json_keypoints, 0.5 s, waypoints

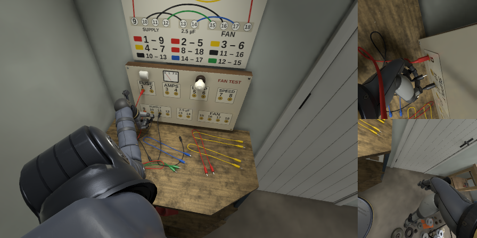R 360 -193 160, -14 -6 -99, 98 10 -14, 96, tips 15 -12 123, 21 106 124, 4 106 125, -13 107 122, -28 104 102. L 399 621 87, 84 -31 -45, 32 -39 87, 1, tips 17 -36 106, 19 -58 107, 6 -45 63, -10 -42 56, -22 -42 51. Base. Head 49 46. Camera 103 61 728, 46 53 -72, 76 -65 0
{"right": {"points": [376.9, -185.9, 278.4, 303.3, -198.7, 168.0, 417.5, -187.0, 151.5], "thumb": [15.0, -12.1, 123.1], "index": [21.1, 105.7, 124.2], "middle": [4.0, 106.3, 125.3], "ring": [-12.5, 106.7, 121.6], "little": [-28.1, 104.4, 102.2]}, "left": {"points": [298.5, 658.2, 140.9, 402.7, 617.5, 96.1, 396.0, 625.4, 78.2], "thumb": [17.3, -35.8, 105.5], "index": [19.5, -57.8, 107.3], "middle": [6.1, -45.0, 62.9], "ring": [-10.4, -42.2, 56.1], "little": [-22.0, -41.8, 51.1]}, "base": [0.0, 0.0, 0.000], "head": [0.860, 0.799]}

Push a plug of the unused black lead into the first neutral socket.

{"right": {"points": [377.0, -185.7, 278.4, 303.4, -198.5, 168.0, 417.7, -186.8, 151.5], "thumb": [14.9, -12.0, 123.1], "ring": [-12.6, 106.7, 121.6]}, "left": {"points": [309.5, 672.1, 142.7, 412.4, 629.3, 97.0, 405.9, 636.9, 79.7], "thumb": [19.3, -48.8, 98.5], "index": [21.3, -45.4, 100.8], "middle": [6.1, -44.3, 62.7], "ring": [-10.6, -42.3, 55.7], "little": [-21.5, -41.4, 51.2]}, "base": [0.2, 0.0, 0.000], "head": [0.857, 0.798]}
